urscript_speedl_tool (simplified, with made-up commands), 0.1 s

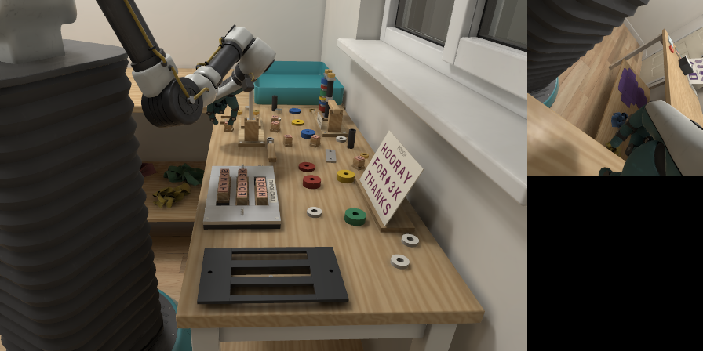R -109 399 1096, 2 97 25, -100 0 7, 15, tips 14 26 124, 15 68 125, 6 43 74, -10 41 66, -21 39 60. Base. Camera 473, 1 46 89, 100 -2 0

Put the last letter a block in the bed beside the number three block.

speedl(in_tool([-0.235, 0.023, 0.074, 0.12, -0.10, 0.30]), a=5)
rq_move(216)
set_thumb([0.000, 0.000, 0.000])
set_index([0.000, 0.000, 0.000])
set_middle([0.000, 0.000, 0.000])
set_ring([0.000, 0.000, 0.000])
set_little([0.000, 0.000, 0.000])
set_base([0.000, 0.000, 0.00])
